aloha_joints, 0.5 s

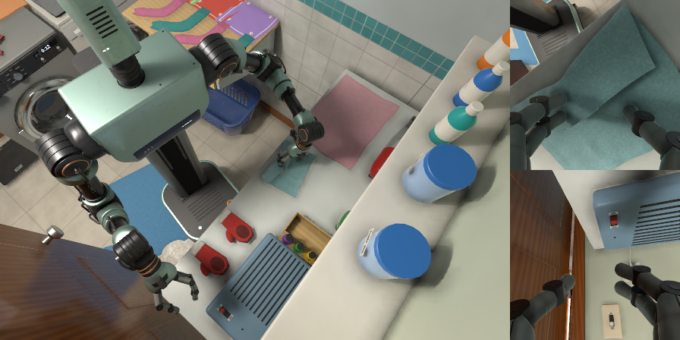R joints -4 12 137 7 -83 -81, 510 -260 1094, 77 0 -64, 0 100 0, 45, tips 0 -32 145, 12 31 146, -12 30 146. L joints -15 44 110 55 -92 -100, 330 359 888, -10 -20 -97, 39 89 -22, 64, tips 0 41 146, 12 -40 146, -12 -41 147. Torso joints 821. Base. Camera 611 -73 2033, -28 24 -93, 64 77 0
[-0.261, 0.772, 1.918, 0.960, -1.608, -1.743, 0.51, 0.000, 0.041, 0.146, 0.012, -0.040, 0.146, -0.012, -0.041, 0.147, -0.065, 0.204, 2.389, 0.122, -1.443, -1.421, 0.36, 0.000, -0.032, 0.145, 0.012, 0.031, 0.146, -0.012, 0.030, 0.146, 0.821, 0.000, 0.000, 0.000]

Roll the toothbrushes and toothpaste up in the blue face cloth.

[-0.317, 0.824, 1.942, 0.998, -1.489, -1.457, 0.53, 0.000, 0.044, 0.146, 0.012, -0.041, 0.147, -0.012, -0.041, 0.147, -0.063, 0.202, 2.389, 0.121, -1.444, -1.423, 0.36, 0.000, -0.032, 0.145, 0.012, 0.031, 0.147, -0.012, 0.031, 0.146, 0.821, 0.000, 0.000, 0.000]
